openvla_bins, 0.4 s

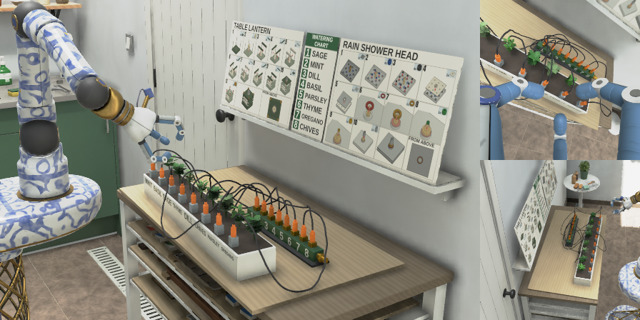R -169 -35 1583, 68 47 56, 49 27 -83, 44, tips 0 -30 133, 26 15 133, -26 15 132. Base. Camera 1623, 0 -95 -31

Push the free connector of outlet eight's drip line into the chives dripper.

done
